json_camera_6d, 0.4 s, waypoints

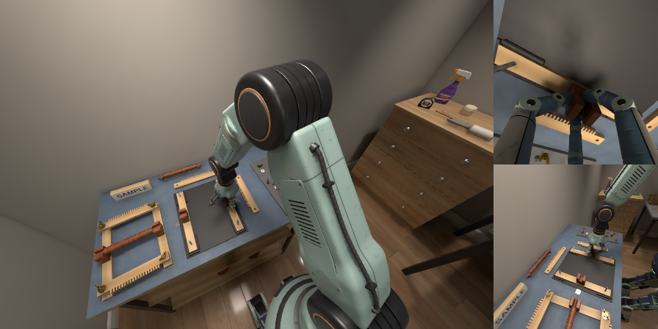R -78 154 752, -2 64 77, -43 -70 57, 22, tips 0 -16 145, 18 10 146, -18 10 146. Base. Camera 710, 0 -67 -74
{"arm": {"position": [-0.078, 0.154, 0.752], "rotation": [-0.904, 0.319, -0.285, -0.428, -0.698, 0.575], "gripper": 0.022, "thumb": [0.000, -0.016, 0.145], "index": [0.018, 0.010, 0.146], "middle": [-0.018, 0.010, 0.146]}, "base": [0.000, 0.000, 0.000]}

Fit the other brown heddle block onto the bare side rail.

{"arm": {"position": [-0.078, 0.155, 0.753], "rotation": [-0.904, 0.320, -0.285, -0.428, -0.698, 0.574], "gripper": 0.029, "thumb": [0.000, -0.021, 0.145], "index": [0.022, 0.013, 0.146], "middle": [-0.022, 0.012, 0.147]}, "base": [0.000, 0.000, 0.000]}
